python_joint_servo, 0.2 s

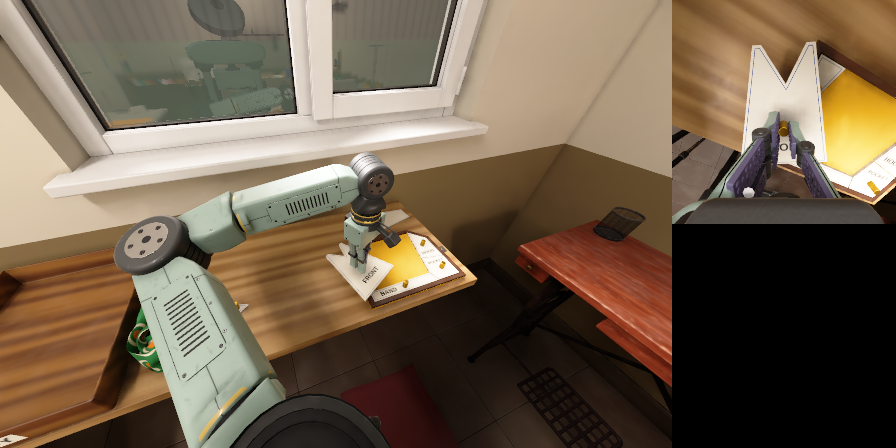R joints -35 98 75 120 76 99 60, 590 -177 70, 0 0 -100, 54 -84 0, 11. Torso joints 578. Base. Head -14 40. Camera 238 -21 517, 74 -19 -64, -25 -97 0
arm.servo_j([-0.610, 1.707, 1.315, 2.094, 1.326, 1.720, 1.056])
arm.gripper.move(0.011)
torso.move(0.578)
base.move(0.000, 0.000, 0.000)
head.move(-0.251, 0.700)

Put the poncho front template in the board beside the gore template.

arm.servo_j([-0.547, 1.747, 1.349, 2.043, 1.316, 1.683, 1.211])
arm.gripper.move(0.000)
